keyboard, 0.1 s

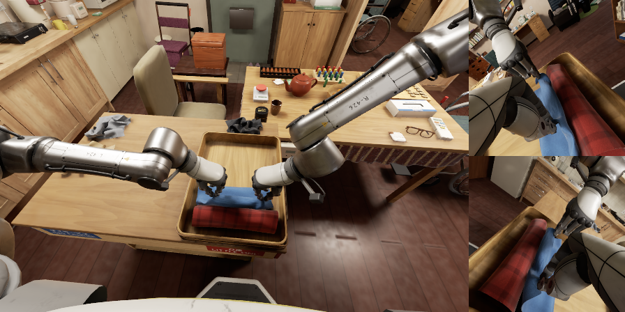R 91 546 277, 0 100 0, -99 0 16, 0, tips 17 41 134, 18 55 135, 7 49 68, -11 47 60. L -64 548 292, 0 100 0, -100 0 2, 0, tips 17 -42 135, 18 -56 136, 7 -49 67, -11 -46 60. Base. Camera 638, 0 78 63, 100 0 0

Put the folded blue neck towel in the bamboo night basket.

R> f1 s1 L> f1 s1
